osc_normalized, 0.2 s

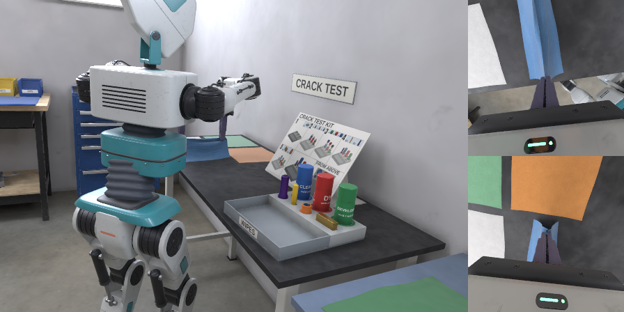R 583 -57 97, 0 0 -100, -68 -73 0, 3. L 433 84 98, 0 -1 -100, -69 -73 1, 2. Base. Camera -945 -726 489, 89 35 -28, 38 -92 8

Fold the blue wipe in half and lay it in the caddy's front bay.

[-0.001, -0.002, 0.169, -0.010, 0.002, -0.015, 0.98, -0.001, -0.008, 0.170, 0.000, 0.000, 0.000, 0.98, 0.000, 0.000, 0.000]
